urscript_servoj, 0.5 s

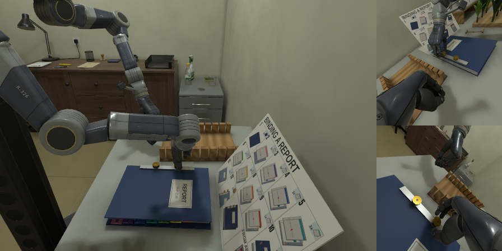R joints -1 37 -13 45 45 -81 -94, 511 -44 60, 1 0 -100, -15 99 0, 31, tips 15 23 124, 24 69 125, 6 69 125, -10 40 66, -21 39 60. L joints 59 76 -138 101 42 -13 51, 371 144 98, -21 -21 -96, -85 52 7, 0, tips 15 -42 124, 22 -51 126, 4 -49 125, -12 -51 122, -28 -53 109. Torso joints 680. Base. Camera 519 -672 561, 4 88 -48, 100 -4 1
servoj([-0.0184, 0.6390, -0.2329, 0.7812, 0.7920, -1.4098, -1.6464]) # right
rq_move(173) # right
set_thumb([0.015, 0.023, 0.124]) # right
set_index([0.024, 0.069, 0.125]) # right
set_middle([0.006, 0.069, 0.125]) # right
set_ring([-0.010, 0.040, 0.066]) # right
set_little([-0.021, 0.039, 0.060]) # right
servoj([1.0228, 1.3239, -2.4111, 1.7637, 0.7364, -0.2244, 0.8834]) # left
rq_move(255) # left
set_thumb([0.015, -0.042, 0.124]) # left
set_index([0.022, -0.051, 0.126]) # left
set_middle([0.004, -0.049, 0.125]) # left
set_ring([-0.012, -0.051, 0.122]) # left
set_little([-0.028, -0.053, 0.109]) # left
set_torso([0.680])
set_base([0.000, 0.000, 0.0000])

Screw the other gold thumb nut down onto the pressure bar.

servoj([-0.0320, 0.7108, -0.2505, 0.6693, 0.8136, -1.4612, -1.7700]) # right
rq_move(195) # right
set_thumb([0.015, 0.025, 0.125]) # right
set_index([0.024, 0.066, 0.126]) # right
set_middle([0.006, 0.061, 0.126]) # right
set_ring([-0.010, 0.041, 0.066]) # right
rq_move(254) # left
set_thumb([0.015, -0.044, 0.123]) # left
set_index([0.021, -0.049, 0.125]) # left
set_base([0.000, 0.000, -0.0001])
